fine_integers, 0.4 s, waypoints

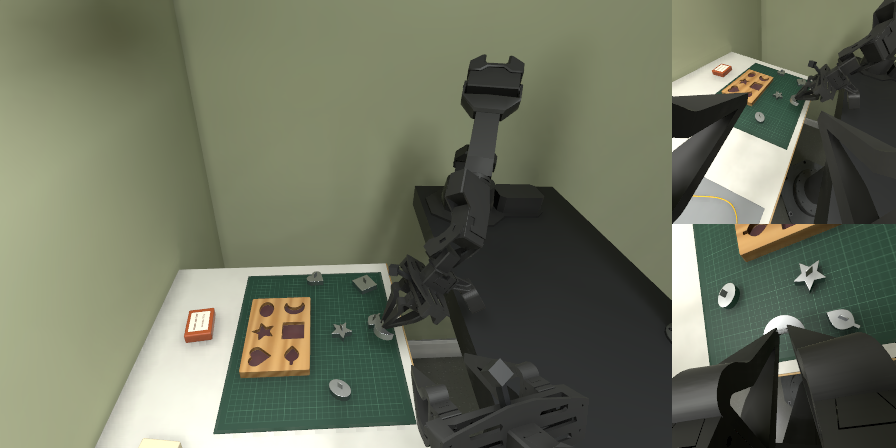R 318 -29 67, 56 12 -82, 8 -99 -9, 9. L 293 195 226, 34 -87 -35, -94 -33 -11, 66. Camera 406 459 574, 1 -85 -53, -100 -1 0
31785,-2869,6699,-28943,-772,-8904,903,29318,19474,22630,17330,-13305,13038,6600

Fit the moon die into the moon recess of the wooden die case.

35239,-4255,9073,-25927,-5824,-10106,478,29315,19474,22620,17332,-13309,13031,6600
